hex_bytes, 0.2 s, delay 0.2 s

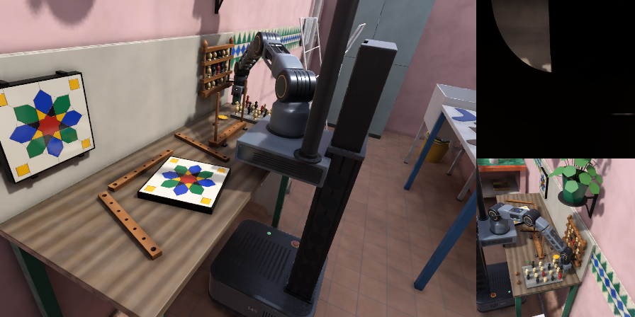R 41 509 1537, -5 100 2, 27 -1 96, 28. Base. Camera 561, 5 50 87, 100 -10 0

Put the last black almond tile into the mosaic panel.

7C87B66F17E48058F3FF6800800800
